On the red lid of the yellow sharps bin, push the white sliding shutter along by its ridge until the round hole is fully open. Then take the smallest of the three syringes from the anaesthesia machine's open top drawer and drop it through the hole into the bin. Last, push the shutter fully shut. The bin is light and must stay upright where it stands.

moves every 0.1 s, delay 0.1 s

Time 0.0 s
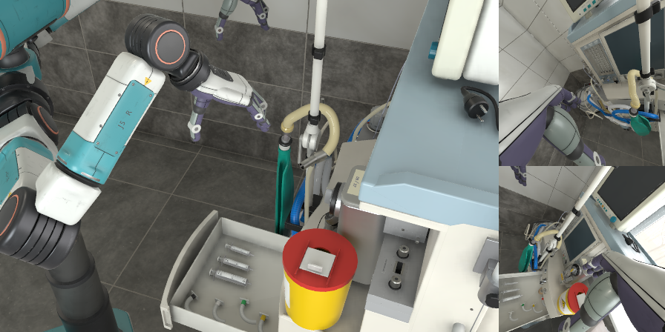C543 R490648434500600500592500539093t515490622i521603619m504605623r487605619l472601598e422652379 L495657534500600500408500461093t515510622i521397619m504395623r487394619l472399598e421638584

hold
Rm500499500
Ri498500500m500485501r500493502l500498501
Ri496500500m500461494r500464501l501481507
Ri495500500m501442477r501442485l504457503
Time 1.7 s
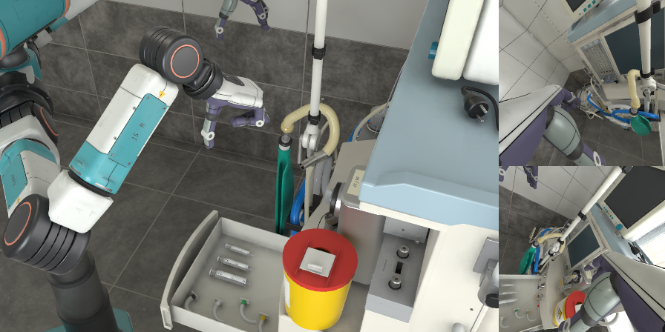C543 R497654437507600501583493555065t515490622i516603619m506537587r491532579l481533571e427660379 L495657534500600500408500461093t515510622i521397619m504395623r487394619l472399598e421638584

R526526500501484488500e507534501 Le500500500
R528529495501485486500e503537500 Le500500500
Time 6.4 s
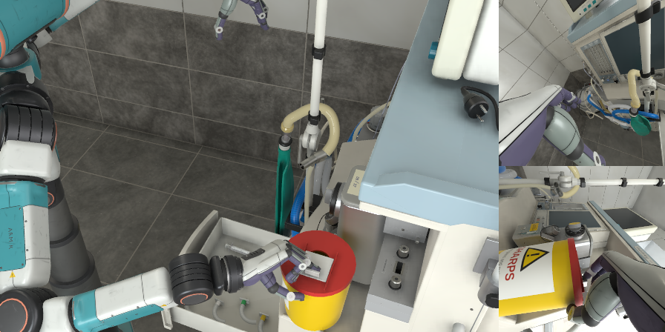C543 R526712401582554480552447567020t515517622i515570623m506536586r491531578l482532570e398721387 L495657535500600500408500461093t515510622i521397619m504395623r487394619l472399598e421638584

R500504499t504540485i508456481m500498496r500499496l502499496
R499506500501501501500i509458479m500498496r500499496l502500496
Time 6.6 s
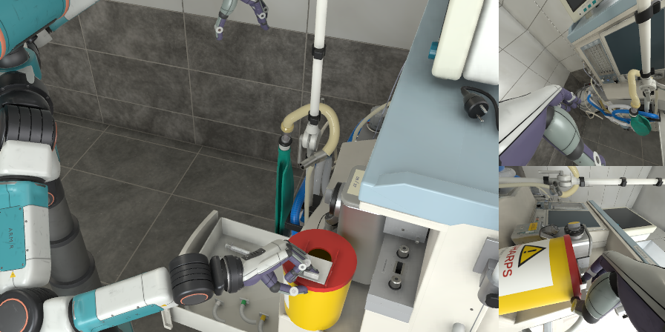C543 R526711400582554480551446567001t518532619i516561622m506534584r492531575l482531567e398721387 L495657534500600500408500461093t515510622i521397619m504395623r487394619l472399598e421638584

R500508499505503498500t500525489m500498496r500499496l502500496
R500509498511507494500i507464482m500499496r500499496l501499496
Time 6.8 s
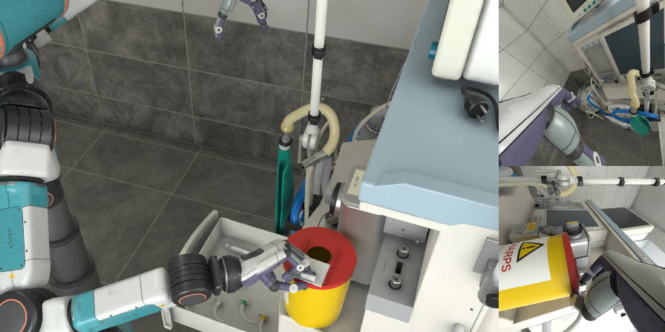C543 R525711400583552480551442564000t521534619i516557621m506533581r492530573l483531564e397723388 L494657534500600500408500461093t515510622i521397619m504395623r487394619l472399598e421638584

R499511497515509491500i507467483m500499496r500499496l501499496
R499511497517510488500t497522489i507467482m500499496r500499496l500499496
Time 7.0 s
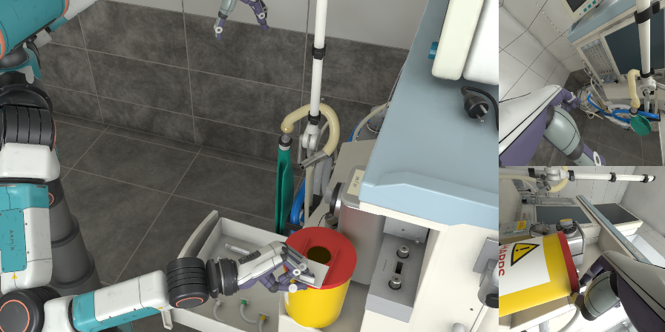C543 R525711399586547480550431553000t520536618i517556621m506533579r492529571l484530562e396730394 L495657535500600500408500461093t515510622i521397619m504395623r487394619l472399598e421638584

R500511498517511487500t497520490i507468483m500499496r500499496
R500511499516512487500t500515493i506470485m500499496r500499496l500500498
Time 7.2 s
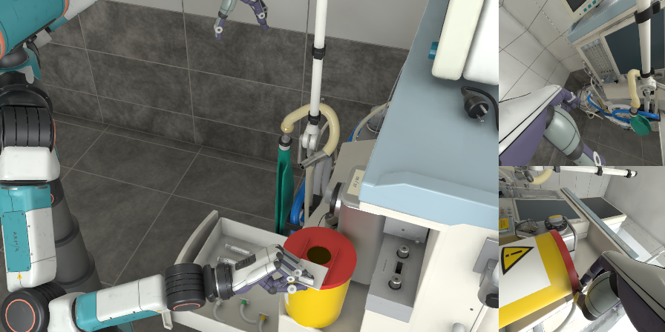C543 R524712399589540479545420539000t516538617i517556621m506532576r492529569l483530559e395738403 L494657535500600500408500461093t515510622i521397619m504395623r487394619l472399598e421638584

R500511499513511488500t501512495i505472486m501499496r500500496l500501498
R501510500509508491500t503509497i505475489r500500496
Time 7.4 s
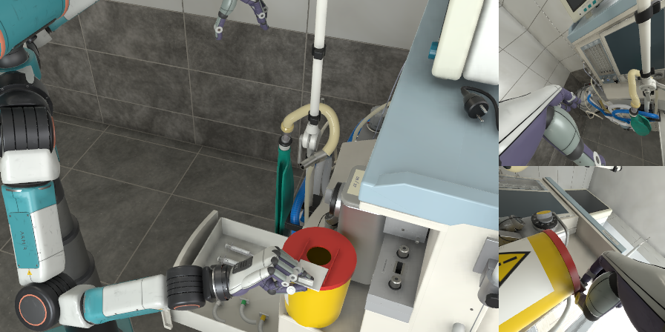C543 R524712399591533475539412527000t513538617i517556621m507531574r492528567l483530558e396745413 L495657535500600500408500461093t515510622i521397619m504395623r487394619l472399598e421638584

R501509500507507493500t504504499i504478491m500500497
R501509499506508493500t504502500i503481492m500501498r500500497
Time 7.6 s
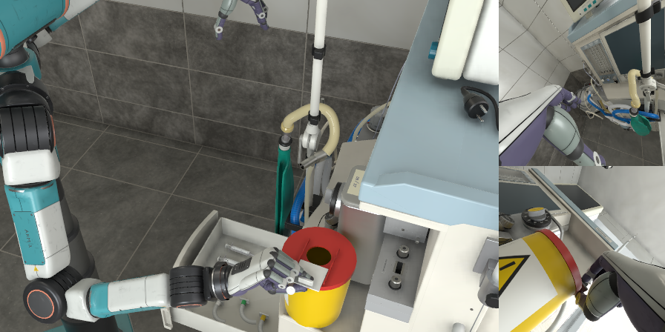C543 R524712398592529472535409520000t513538617i517557621m507531572r492529565l483531557e397748419 L495657535500600500408500461093t515510622i521397619m504395623r487394619l472399598e421638584

R502508500504506496500t504500500i503483493
Rt504501500i503482493m500501498
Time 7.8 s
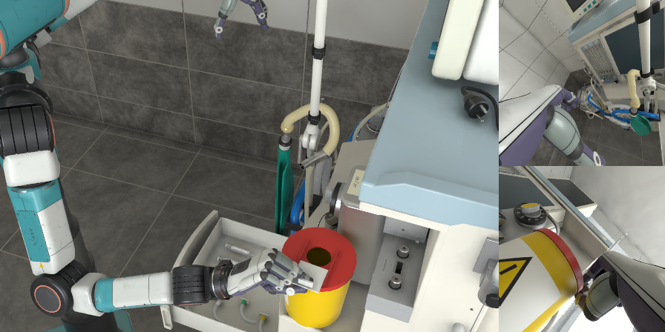C543 R524712398591526468532407516000t513537618i517557621m507532571r492529564l483531556e398750424 L495657535500600500408500461093t515510622i521397619m504395623r487394619l472399598e421638584

R501507499501500501500t505507497i504474488m500501499
Rt506516493i507466482
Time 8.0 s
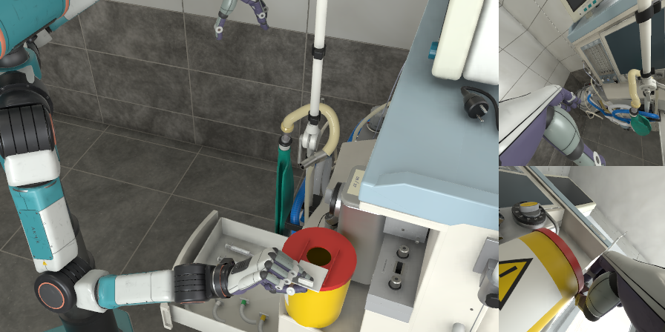C543 R524712398591525468532406516000t513537617i517557621m507532570r492529564l483531556e398750425 L495657535500600500408500461093t515510622i521397619m504395623r487394619l472399598e421638584

Rt506515494i506470485
Rt502506498i502487496r500500499
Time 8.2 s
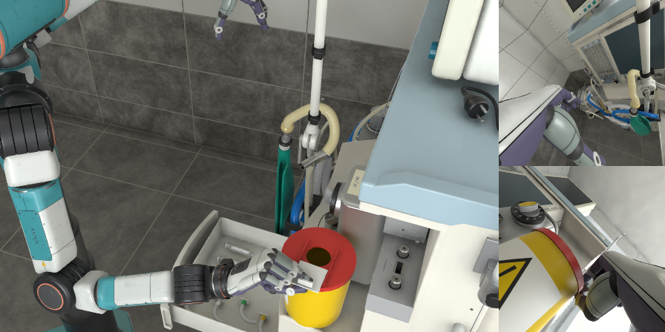C543 R524712398591525468531406516000t513537617i517556621m507533570r492529564l483531556e398750425 L495657535500600500408500461093t515510622i521397619m504395623r487394619l472399598e421638584

R502507500t500499500i500501500r500500501
R502505499i500501500r499500500
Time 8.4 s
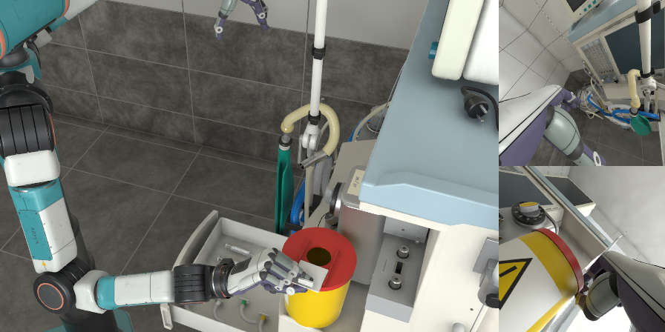C543 R524712398591526468532406516000t513538617i517559622m507533570r492528564l483531556e398750425 L495657535500600500408500461093t515510622i521397619m504395623r487394619l472399598e421638584

R502504499500500501500t500497501i499500500r500500499
R501501499497500502500r500500499
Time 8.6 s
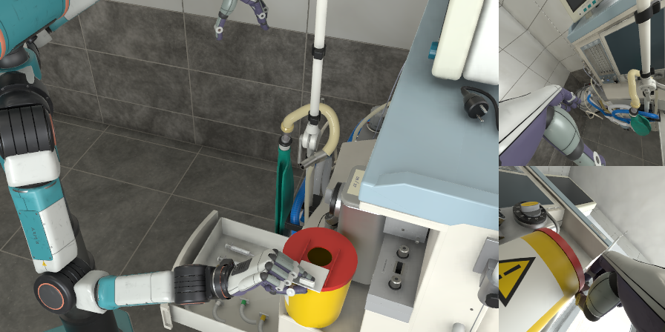C543 R524713398591526468532407516000t512537617i516562622m507533570r492528565l483531557e398750425 L495657534500600500408500461093t515510622i521397619m504395623r487394619l472399598e421638584

R500500499492500504500t501496500i500498499
R500499499490500504500t501491501i500504500m500500503r500500502l500500502
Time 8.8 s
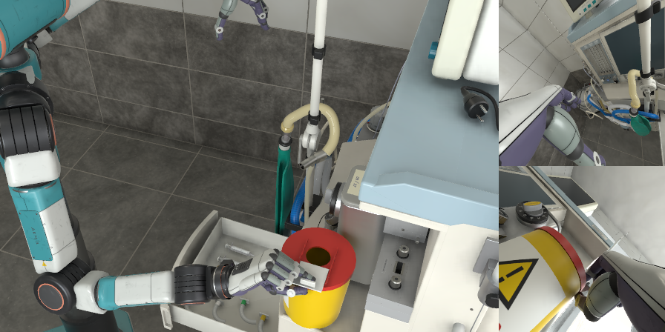C543 R524713398591527467535409521000t512535618i516562622m507533570r492528565l483531557e398750423 L495657535500600500408500461093t515510622i521397619m504395623r487394619l472399598e421638584

R500499499490500504500t502488502i500510500m500501510r500501505l500500506
R499500499493500503500t501490503i499512500m500501507l500501510
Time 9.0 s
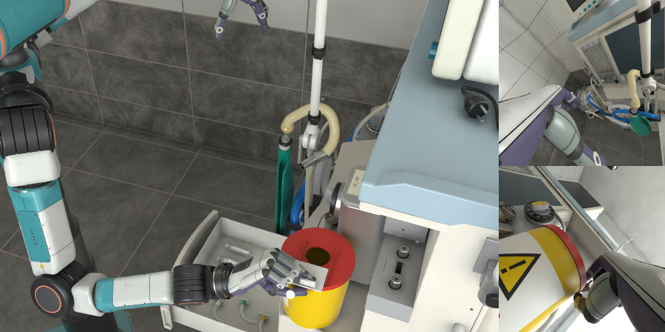C543 R525713398590527465537412528006t513529619i516566622m507533573r492529567l483531558e398749421 L495657534500600500408500461093t515510622i521397619m504395623r487394619l472399598e421638584

R499499499t501494503i499509501m499502510r499503507l500500506
Rt501498502i499503501m499502507r499502507l500500506
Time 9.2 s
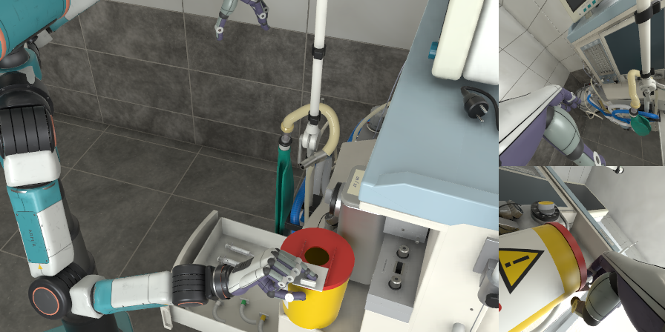C543 R524713398589527464538413530015t514524621i515573622m507534579r492530571l482531564e397748420 L495657534500600500408500461093t515510622i521397619m504395623r487394619l472399598e421638584

R500499500t501499501m499502507r499501506l500501506
R499499500t501502501i500499500m500502505r500501504l500501506
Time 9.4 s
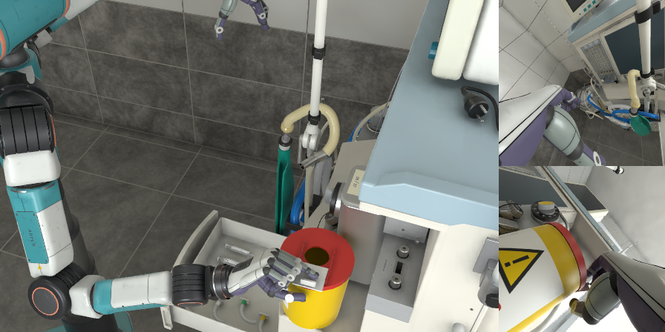C543 R524713398589527464538413530017t514523622i515574623m506535584r491531576l482531567e397748420 L495657534500600500408500461093t515510622i521397619m504395623r487394619l472399598e421638584

R491499504t500504501i500496500r500500502
R481500509t500502500i500493500l500501502
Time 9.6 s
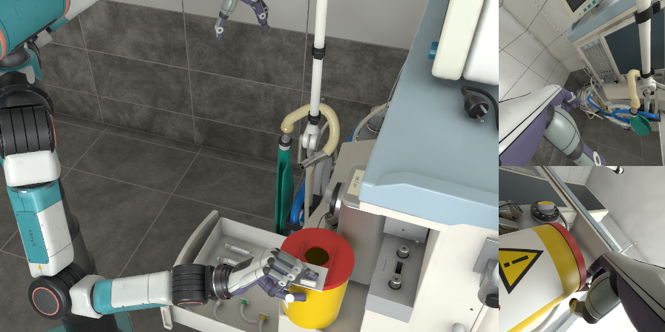C543 R523713398589527464538413530015t515524622i515573623m506536586r491532578l482532570e396749421 L495657534500600500408500461093t515510622i521397619m504395623r487394619l472399598e421638584

R470500514t501507498i501487498m500499499r500499498l500500499
R461501518500500501500t500501500i500498500m499500500r500500499l500501501
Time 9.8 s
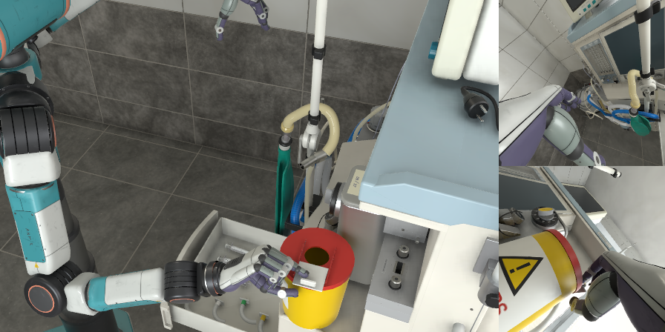C543 R517713401589527464538413530010t515526622i515567623m506536587r491531578l482532570e391751425 L495657534500600500408500461093t515510622i521397619m504395623r487394619l472399598e421638584

R460508523498497505500
R464517529497494509500m500501501r500500501e457498507
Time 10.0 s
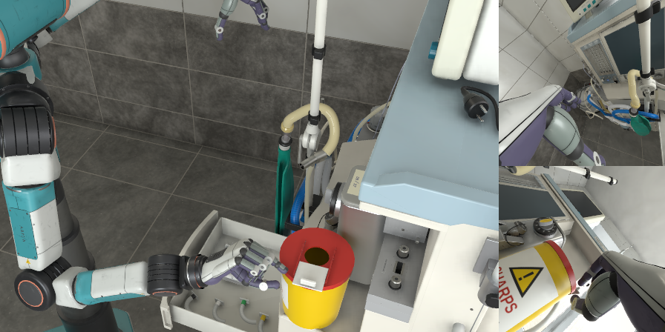C543 R508715406589530465541414532009t515527622i515567623m506536586r491531578l482532570e382752428 L495657535500600500408500461093t515510622i521397619m504395623r487394619l472399598e421638584

R468523533496492511500t500499500e459495504
R471525535496491512500e462493502
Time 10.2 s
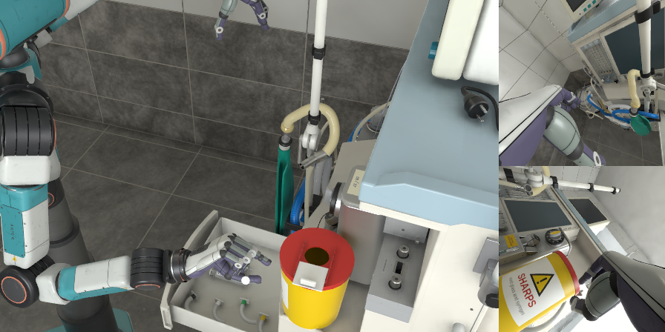C543 R500720414588536469546419536011t515527622i515568623m506536587r491531579l482532571e373751430 L495657534500600500408500461093t515510622i521397619m504395623r487394619l472399598e421638584

R475525538495490514500e470493502
R480524541495489515500e479495504
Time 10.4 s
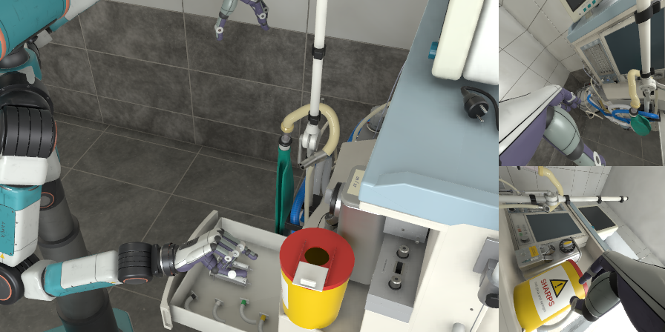C543 R494726422586544474551425543011t515526622i515569623m506537587r491531579l482533571e366750431 L495657534500600500408500461093t515510622i521397619m504395623r487394619l472399598e421638584

R486524544495489515500r500500499e488495497
R491523546495488516500e495493485
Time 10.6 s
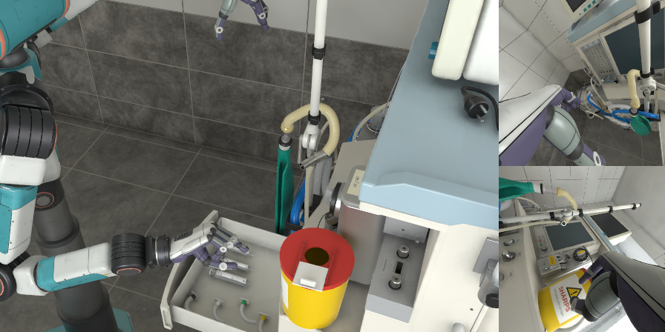C543 R491731432582552479555433550011t515526622i515569623m506537587r491531579l482533571e362749431 L495657535500600500408500461093t515510622i521397619m504395623r487394619l472399598e421638584

R493522546495488516500e504493477
R495521546495488516500e513494473
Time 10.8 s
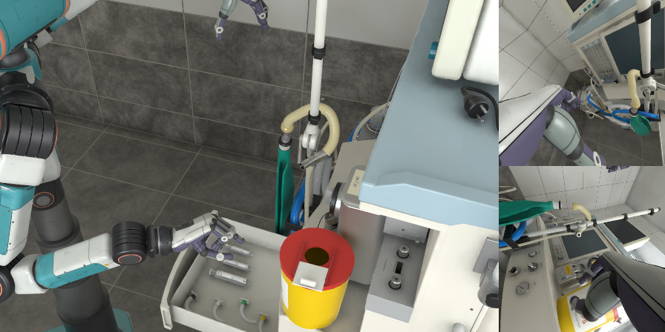C543 R489737443577561484558443558011t515527622i515569623m506537587r491531578l482533571e363747427 L495657534500600500408500461093t515510622i521397619m504395623r487394619l472399598e421638584

R496522547495488517500e522499481
R497521547495489517500e528505494
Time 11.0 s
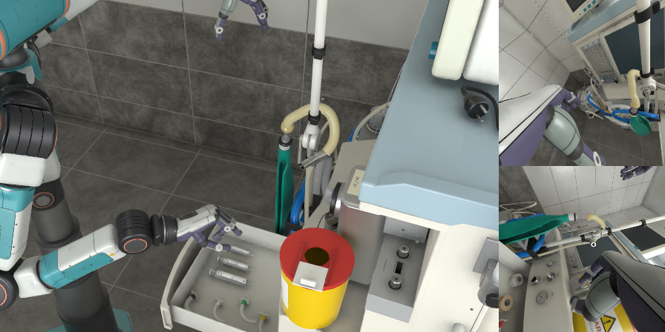C543 R488742453570570487559453565011t515527622i515569623m506537587r491531578l482533571e368747423 L495657534500600500408500461093t515510622i521397619m504395623r487394619l472399598e421638584

R497522547494489516500e532509502
R498523547494488516500e536509506
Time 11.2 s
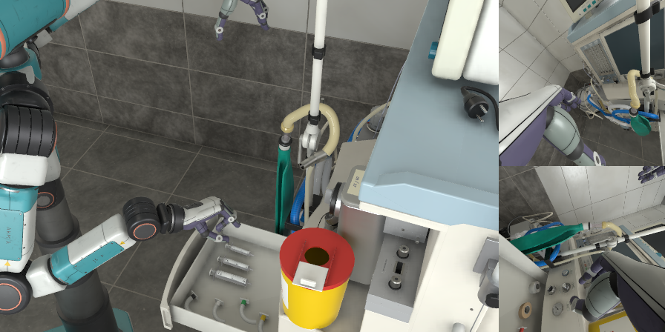C543 R487747464562578489559463572011t515527622i515569623m506537587r491531578l482533571e374749423 L495657535500600500408500461093t515510622i521397619m504395623r487394619l472399598e421638584

R499527544495488517500e537508508
R501531541495489516500
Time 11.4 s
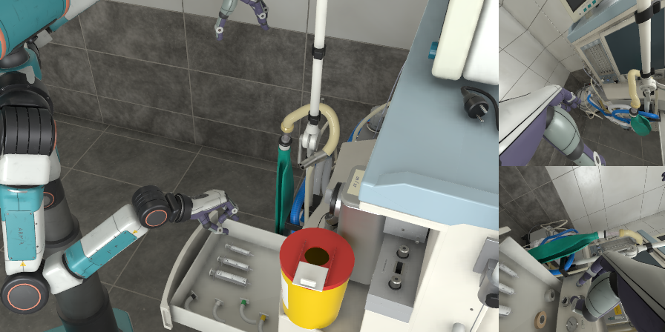C543 R486754474552585491556474579011t515527622i515569623m506537587r491531578l482533571e383751426 L495657534500600500408500461093t515510622i521397619m504395623r487394619l472399598e421638584

R503535538496489515500
R505538534496489515500
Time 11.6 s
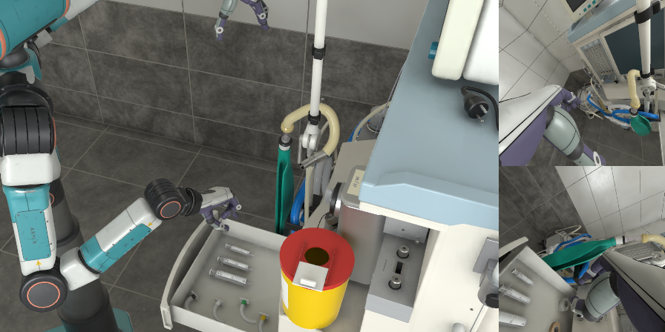C543 R486762482543590491552483584011t515527622i515569623m506537587r491531578l482533571e390752428 L495657534500600500408500461093t515510622i521397619m504395623r487394619l472399598e421638584

R507540529496490514500
R508540524496492512500e526502514
